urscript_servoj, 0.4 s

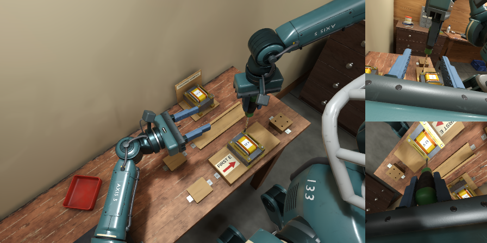R joints 146 19 -126 108 -40 71 92, 368 -71 231, -2 -1 -100, 51 86 -2, 29. L joints 76 56 -77 102 -12 57 -85, 423 78 246, -19 -98 -4, -98 19 0, 56. Torso joints 291. Base. Camera 143 298 787, 47 -28 -84, -61 -78 -9
servoj([2.5565, 0.3339, -2.2007, 1.8897, -0.6966, 1.2359, 1.6115]) # right
rq_move(188) # right
servoj([1.3250, 0.9846, -1.3471, 1.7727, -0.2105, 0.9945, -1.4866]) # left
rq_move(125) # left
set_torso([0.291])
set_base([0.000, 0.000, 0.0000])

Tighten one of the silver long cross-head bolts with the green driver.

servoj([2.4395, 0.4195, -2.0453, 1.8982, -0.8317, 1.3450, 0.9864]) # right
rq_move(254) # right
servoj([1.3259, 0.9857, -1.3467, 1.7740, -0.2101, 0.9942, -1.4859]) # left
